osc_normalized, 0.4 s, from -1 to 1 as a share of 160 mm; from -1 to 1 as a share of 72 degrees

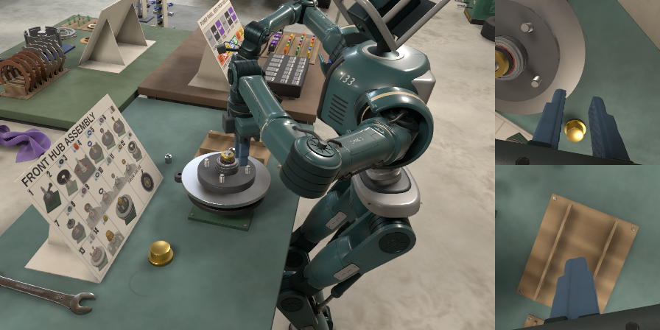R 394 -246 197, 31 12 -94, 34 -94 0, 0. L 369 169 244, -1 0 -100, -28 96 1, 25. Base. Camera 405 1063 845, -5 -82 -57, -100 2 6

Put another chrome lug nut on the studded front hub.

[0.000, 0.000, 0.000, 0.000, 0.000, 0.000, 1.00, 0.000, 0.000, 0.000, 0.000, 0.000, 0.000, 0.54, -0.024, 0.341, 0.165]
